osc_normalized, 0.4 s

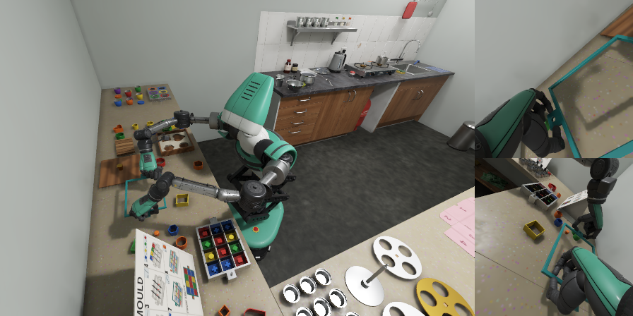R 622 -120 66, -1 0 -100, 26 97 -1, 0, tips 18 36 106, 19 55 108, 7 45 63, -10 42 56, -22 41 51. L 731 86 71, 0 1 -100, -96 26 0, 16, tips 17 -25 107, 18 -67 107, 6 -45 63, -10 -43 56, -22 -41 51. Base. Camera 773 707 854, -48 -60 -64, -81 58 7

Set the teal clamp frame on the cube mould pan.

[-0.172, 0.181, 0.008, 0.000, 0.000, 0.000, 1.00, 0.000, 0.000, 0.000, 0.000, 0.000, 0.000, 0.000, 0.000, 0.000, 0.000, 0.000, 0.000, 0.000, 0.000, 0.000, -0.174, 0.188, 0.011, 0.000, 0.000, 0.000, 0.98, 0.000, 0.000, 0.000, 0.000, 0.000, 0.000, 0.000, 0.000, 0.000, 0.000, 0.000, 0.000, 0.000, 0.000, 0.000, 0.000, 0.000, 0.000]
